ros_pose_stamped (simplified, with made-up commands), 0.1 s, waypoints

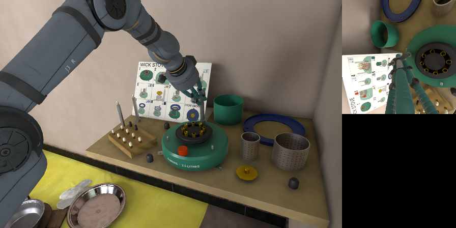R 827 1 182, 59 -13 -79, -58 -76 -31, 19. Base. Camera 118 -268 523, 77 44 -46, 45 -89 -11
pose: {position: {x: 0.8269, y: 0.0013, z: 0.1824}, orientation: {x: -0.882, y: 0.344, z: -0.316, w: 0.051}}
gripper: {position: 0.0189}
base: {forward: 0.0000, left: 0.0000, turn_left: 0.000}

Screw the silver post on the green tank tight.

pose: {position: {x: 0.8312, y: 0.0075, z: 0.1800}, orientation: {x: -0.739, y: 0.565, z: -0.364, w: -0.049}}
gripper: {position: 0.0111}
base: {forward: 0.0000, left: 0.0002, turn_left: 0.000}
